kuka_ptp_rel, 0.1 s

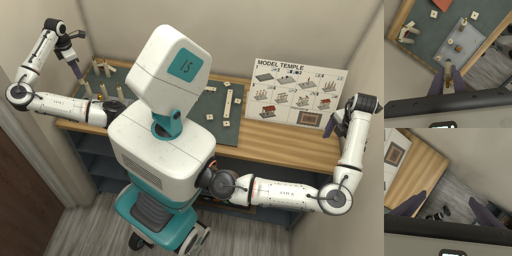R joints 124 70 -99 84 -85 111 -127, 441 -492 1119, 7 -6 -100, -65 -76 0, 128. L joints 67 129 -52 103 109 -100 -39, 178 605 1097, 9 2 -100, -35 -93 -6, 22. Torso joints 360. Base. Camera -369 -391 2030, 51 34 -79, 57 -82 2

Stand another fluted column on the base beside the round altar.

L: PTP_REL {A1 1.17, A2 2.03, A3 -4.70, A4 2.17, A5 -0.92, A6 2.28, A7 -1.13}
L: GRIP(12.1)
